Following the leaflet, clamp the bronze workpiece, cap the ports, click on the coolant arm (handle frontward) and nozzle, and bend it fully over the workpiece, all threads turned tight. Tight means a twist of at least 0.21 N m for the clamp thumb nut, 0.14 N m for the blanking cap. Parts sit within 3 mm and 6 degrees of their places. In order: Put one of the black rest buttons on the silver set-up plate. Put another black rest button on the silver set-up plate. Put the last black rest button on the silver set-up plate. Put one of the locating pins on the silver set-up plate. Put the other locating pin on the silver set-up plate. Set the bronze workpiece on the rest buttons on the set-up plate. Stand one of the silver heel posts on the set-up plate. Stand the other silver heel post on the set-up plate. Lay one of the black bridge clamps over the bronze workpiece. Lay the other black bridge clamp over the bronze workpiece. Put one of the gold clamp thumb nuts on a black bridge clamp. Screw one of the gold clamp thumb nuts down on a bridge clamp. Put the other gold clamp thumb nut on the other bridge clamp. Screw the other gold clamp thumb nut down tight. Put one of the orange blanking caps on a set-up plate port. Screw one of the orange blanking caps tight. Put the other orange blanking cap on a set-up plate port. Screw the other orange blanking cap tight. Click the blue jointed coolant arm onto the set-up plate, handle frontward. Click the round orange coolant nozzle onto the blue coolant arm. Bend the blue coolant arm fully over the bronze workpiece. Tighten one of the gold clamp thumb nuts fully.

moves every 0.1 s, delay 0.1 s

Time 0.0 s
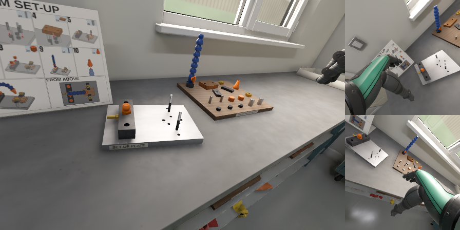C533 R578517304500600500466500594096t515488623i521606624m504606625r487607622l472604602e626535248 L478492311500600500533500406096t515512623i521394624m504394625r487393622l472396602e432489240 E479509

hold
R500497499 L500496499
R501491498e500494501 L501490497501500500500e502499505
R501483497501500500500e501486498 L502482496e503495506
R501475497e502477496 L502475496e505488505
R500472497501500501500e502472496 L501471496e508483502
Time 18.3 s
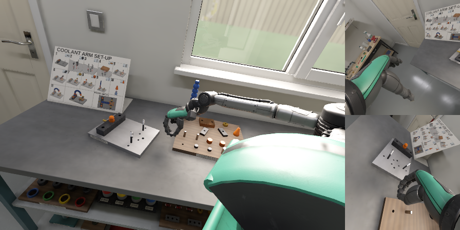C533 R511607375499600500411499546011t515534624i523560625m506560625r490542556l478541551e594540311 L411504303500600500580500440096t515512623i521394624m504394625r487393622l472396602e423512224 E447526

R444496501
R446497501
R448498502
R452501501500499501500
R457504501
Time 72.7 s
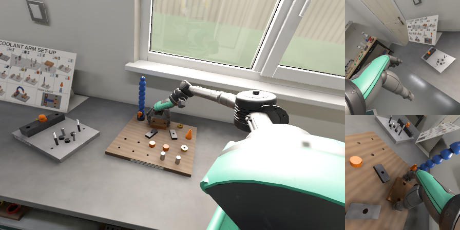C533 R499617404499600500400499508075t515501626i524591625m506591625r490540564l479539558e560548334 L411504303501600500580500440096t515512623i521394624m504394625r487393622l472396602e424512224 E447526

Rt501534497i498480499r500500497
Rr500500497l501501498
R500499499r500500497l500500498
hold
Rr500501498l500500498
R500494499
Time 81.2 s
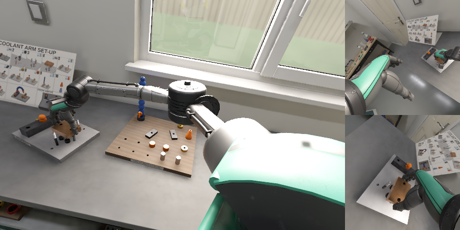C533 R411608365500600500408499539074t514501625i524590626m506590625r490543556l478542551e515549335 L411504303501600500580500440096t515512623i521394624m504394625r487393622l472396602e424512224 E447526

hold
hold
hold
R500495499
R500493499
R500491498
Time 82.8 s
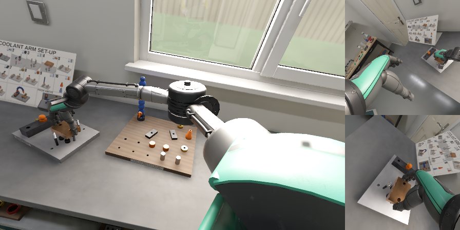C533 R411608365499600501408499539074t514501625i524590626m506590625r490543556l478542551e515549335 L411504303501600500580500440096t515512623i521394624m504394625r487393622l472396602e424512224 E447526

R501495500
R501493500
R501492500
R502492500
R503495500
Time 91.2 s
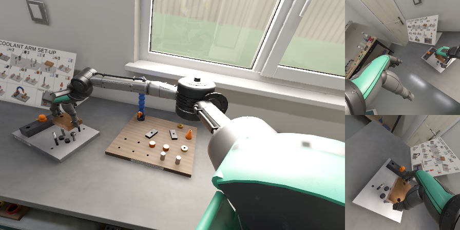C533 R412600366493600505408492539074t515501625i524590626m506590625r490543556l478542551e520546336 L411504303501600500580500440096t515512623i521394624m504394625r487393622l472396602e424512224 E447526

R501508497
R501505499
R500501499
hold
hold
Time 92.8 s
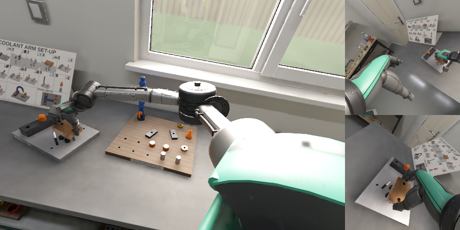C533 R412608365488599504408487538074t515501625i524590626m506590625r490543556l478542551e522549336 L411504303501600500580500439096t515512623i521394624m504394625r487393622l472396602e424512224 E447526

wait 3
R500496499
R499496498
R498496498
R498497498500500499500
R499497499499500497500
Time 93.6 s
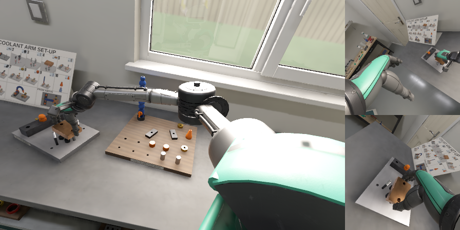C533 R412608365488599504408487538074t515501625i524590626m506590625r490543556l478542551e521549336 L411504303501600500580500439096t515512623i521394624m504394625r487393622l472396602e424512224 E447526

R499497499498500496500
R499497500498500496500
R499497499498500496500
R500497499498500495500
R500497499498500496500
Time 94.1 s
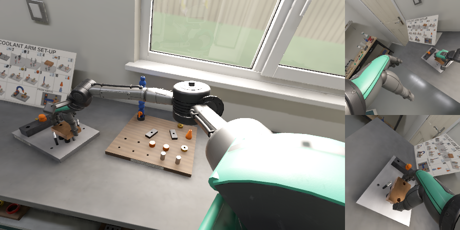C533 R411609365495600502408494538074t515501625i524590626m506590625r490543556l478542551e518549335 L411504303501600500580500440096t515512623i521394624m504394625r487393622l472396602e424512224 E447526

hold
R500496500
hold
hold
hold
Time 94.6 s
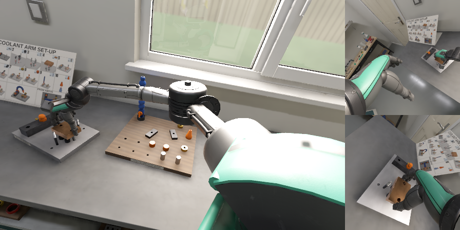C533 R411609365498600500408499538074t515501625i524590626m506590625r490543556l478542551e515549335 L411504303501600500580500440096t515512623i521394624m504394625r487393622l472396602e424512224 E447526

R501499499501501500500
R501502500
R501503500t503536497i499482499m499482497
R501502500
R501502499
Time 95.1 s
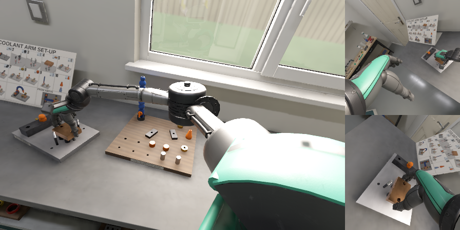C533 R411611365498600500408498539074t515501625i524590626m506590625r490543556l478542551e515549335 L411504303501600500580500439096t515512623i521394624m504394625r487393622l472396602e424512224 E447526

R501502499
R500500499
R500497499500500500500
hold
hold
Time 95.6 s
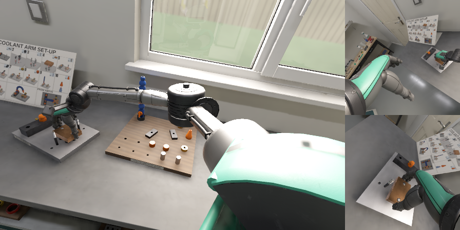C533 R411613365499600500408499539074t516501625i524590626m506590625r490543556l478542551e515550335 L411504303501600500580500440096t515512623i521394624m504394625r487393622l472396602e424512224 E447526

R501500499t500518500i500491500m500491499
R501501499500499500500t501500500i500500501m500499500
Rt500499500i500501500m500501500
Rt500499500i500502500m500502500
Rt500499501i500502500m500502500
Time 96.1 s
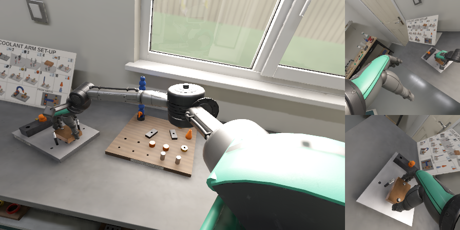C533 R411613365498600500408498538078t516499625i524592626m506592625r490543556l478542551e515551335 L411504303501600500580500440096t515512623i521394624m504394625r487393622l472396602e424512224 E447526

R500499499t500498501i500503500m500503500
R500494500t500492499i500508500m500511500r500498504l500499503
R500487500t500492498r500499503
R501480500t499493498i500507499r500498507l501498506
R501476499t499497499r500499504l500499504e502488502
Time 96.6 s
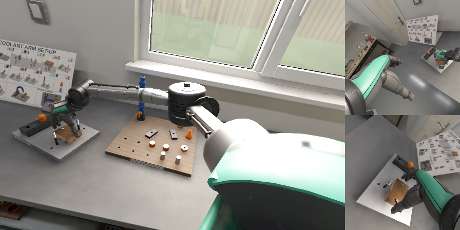C533 R411609365498600500408498538096t516491624i524601626m506602626r490542559l478541553e515550335 L411504303501600500580500440096t515512623i521394624m504394625r487393622l472396602e424512224 E447526

R501477499t499500500l500500503
R500482500t500501500r500500502l500500502
R500490500r500500502
hold
Rr500500502l500500501
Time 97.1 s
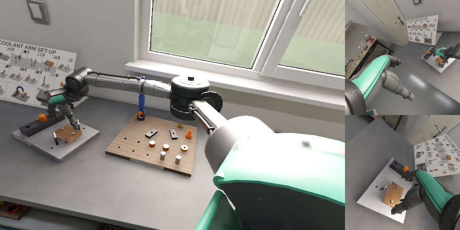C533 R411601365499600500408499538096t515490624i524603625m506603625r490541564l478540558e516546335 L411503303501600500580500440096t515512623i521394624m504394625r487393622l472396602e424512224 E447526

Rr500500502
hold
hold
Rl501499501
R500500501
hold
R500500500
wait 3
R513500498500499500500t500509501i499493501m500495500
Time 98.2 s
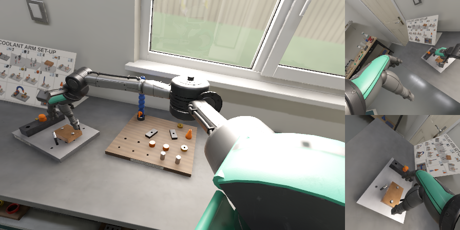C533 R411601365499600500408499538096t515490624i524603625m506603625r490540566l479539560e516546335 L411503303501600500580500440096t515512623i521394624m504394625r487393622l472396602e424512224 E447526

R528500496t500514501i499487501m500489500
R544499494500498500500t500514501i500487500m500488500
R553499492500497500500t500511500i500490500m500488500
R559500490500497499500t500511500i500491500m500488500e559495502
R560501490499497499500t500512500i500489500m500488500
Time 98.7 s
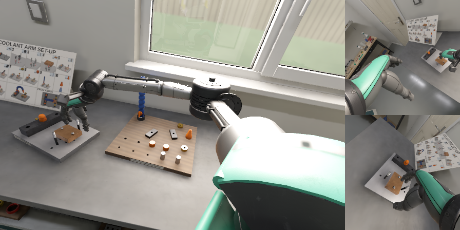C533 R426601363498600501407498536070t515505625i524589626m506591625r490540566l479539560e532545338 L411503303501600500580500439096t515512623i521394624m504394625r487393622l472396602e424511224 E447526

R560500490499496499500t500511500i500490500m500488500
R561501490499496499500t500510500i500490500m500489500
R561501490499496499500t500503499i500498499m500497499
R561501490499497499500t501514497i499492498m500492498r500500498l500501498
R560500490500497499500t500501500i500497500m500498500r499500500l500501500
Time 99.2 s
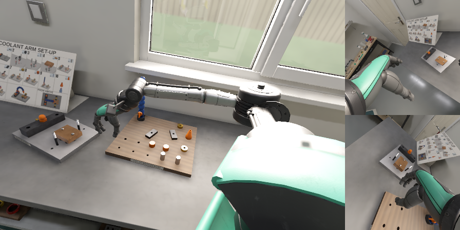C533 R456602358499600501405499531039t515520625i524575626m506574625r490540566l479539560e562544334 L411504303501600500580500440096t515512623i521394624m504394625r487393622l472396602e423512224 E447526

R560501490500497499500t500507499i500495500m500496500l500500499
R561501490499496499500t501517496i499490499m500491498r500500498l500500498e548498466
R561501490499496499500t499497500i500501500m500501500r500500501l500499501e545499461
R559501491499496499500e542499458
R555501491499497499500t499487503i501506501m500506502r500500502l500500502e536498458
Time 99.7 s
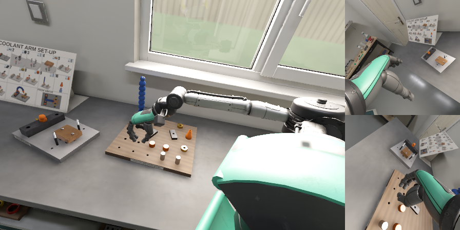C533 R487602353499600501403499525016t516535622i523566624m506566623r490540564l478539558e588543317 L411504303501600500580500440096t515512623i521394624m504394625r487393622l472396602e423512224 E447526

R544501493499498499500e524499467
R531500495499498499500e516500476
R517500497
hold
R501500500
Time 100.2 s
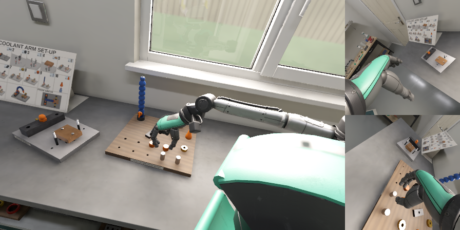C533 R506603350500600500402500522035t515522625i524572625m506572625r490540566l478539560e600542302 L411504303501600500580500439096t515512623i521394624m504394625r487393622l472396602e424512224 E447526

hold
hold
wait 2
R500505499t500507500i500495500m500495500
R499511499
R499515499t500507500i500495500m500495500
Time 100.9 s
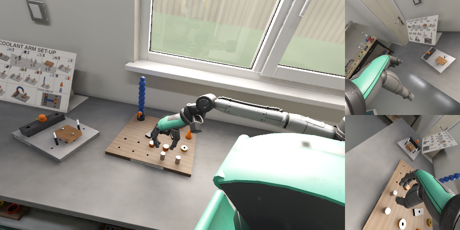C533 R506603350500600500402500522033t515523625i524571625m506571625r490540566l478539560e600542302 L411504303501600500580500440096t515512623i521394624m504394625r487393622l472396602e424512224 E447526

R500517500t500506500i500495500m500495500
R500515500t500505500i500495500m500495500
R500513499t500505500i500495500m500495500
R500509499t500505500i500495500m500494500
R500506500t500503500i500495500m500495500
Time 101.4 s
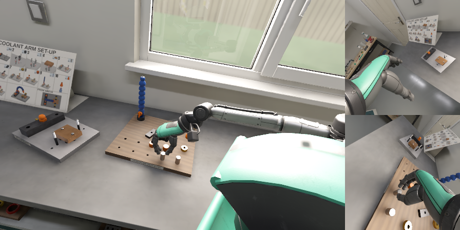C533 R506611350500600500402500522015t515532625i524563625m506563626r490540566l478539560e599542304 L411504303501600500580500440096t515512623i521394624m504394625r487393622l472396602e424512224 E447526

Rt500500499i500494500m500499500
R500501500t500505498i500499499m500499499
Rt501510497i499498499m500497498r500500498l501500498
Rt501511497r500500497
Rt501508498l501500497
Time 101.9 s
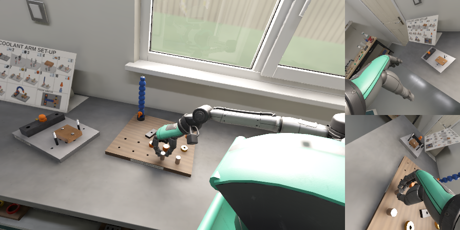C533 R506613350500600500402500522011t515533624i524559625m506560625r490540566l478539559e598542304 L411504303501600500580500440096t515512623i521394624m504394625r487393622l472396602e424512224 E447526

Rr500500497
Rr500500497l500500498
Rl500500498
Ri500496499r500500497l500500498
Rr500501498l500501498
Rr500501498
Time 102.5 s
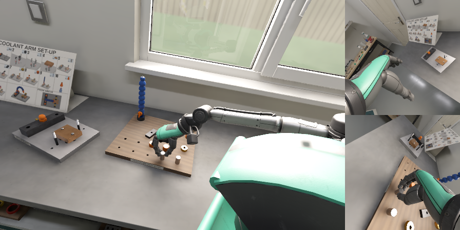C533 R506613350500600500402500522011t515534624i524560626m506561625r490540560l479539555e598542304 L411504303501600500580500440096t515512623i521394624m504394625r487393622l472396602e424512224 E447526

Rl500501498
Rr500501498
R500495500
R500488500
R500478500
R500469499e504503494
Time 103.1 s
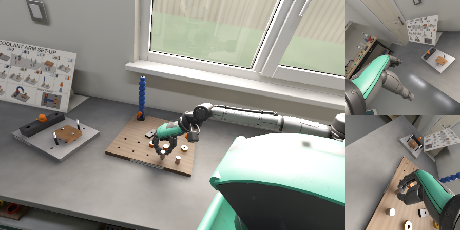C533 R506610350500600500402500522011t515534624i524559626m506561625r490542558l478541552e599542304 L411504303501600500580500440096t515512623i521394624m504394625r487393622l472396602e424512224 E447526

R494465497
R484465495500501501500t501508498i499496498m500495498r500501500
R471472490499502500500t501509497r500501499l500501499
R460480488500503500500
R452489484500503500500
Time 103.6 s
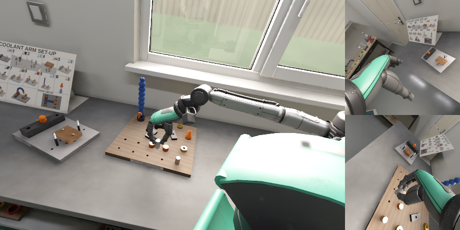C533 R498595347500600500403500524010t515534624i524559625m506560625r490542557l478541552e598543305 L410504303500600500580500440096t515512623i521394624m504394625r487393622l472396602e423512225 E447526

R448495483500503500500t501509498r499501499
R447497483500503501500
R446498483500504501500
R445498486500504501500
R444498489500504500500
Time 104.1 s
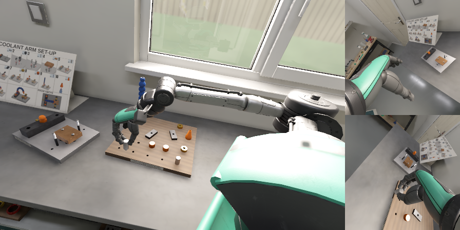C533 R472593339500600499404500529010t515534625i524559625m506560625r490543556l478542551e582542323 L410504303500600500580500440096t515512623i521394624m504394625r487393622l472396602e423512224 E447526

R444498493500504500500
R444498497500504501500
R444499501500504501500e445501518
R445499506501504501500
R446498510501504501500
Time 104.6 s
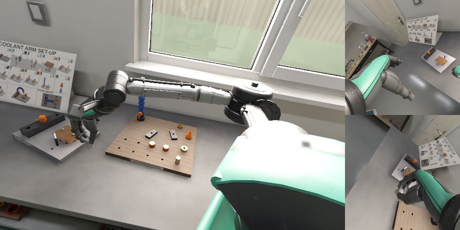C533 R443592337500600499407501535010t515534625i524559625m506560625r489543556l478542551e554544336 L410504303500600500580500440096t515512623i521394624m504394625r487393622l472396602e423512224 E447526

R446498514500504501500
R448499517500504500500
R450502518500504500500e450499497
R454507517501504501500
R458513516501503501500
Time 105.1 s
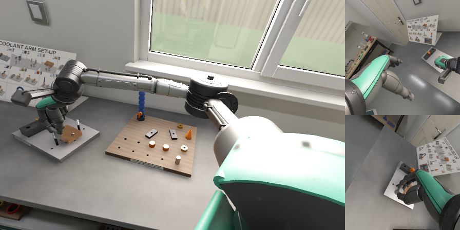C533 R417592344501600498409501542010t515534625i524559625m506560625r489543556l478542551e527544338 L411504303501600500580500440096t515512623i521394624m504394625r487393622l472396602e424511224 E447526

R467519513501503501500
R479526510
R490529507
R497526504
R500518502
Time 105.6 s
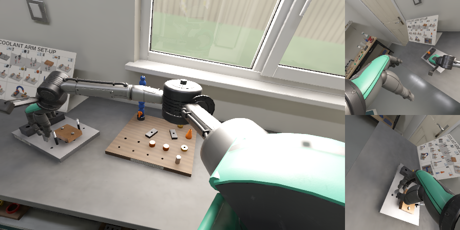C533 R404603349500600499411501545010t515534625i524559625m506560625r489543556l478542551e511548334 L411503303501600500580500440096t515512623i521394624m504394625r487393622l472396602e424511224 E447526

R501509501
hold
hold
hold
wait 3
R501502500
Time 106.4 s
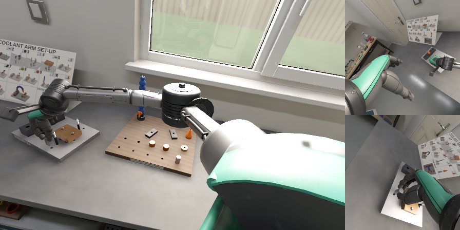C533 R404607349499600499411500545010t515534625i524559625m506560625r490543556l478542551e511550333 L411503303501600500580500440096t515512623i521394624m504394625r487393622l472396602e424511224 E447526

R502504500501500500500
R502506500
R501505500501500500500
R501505500501500500500e499498500
R500505499
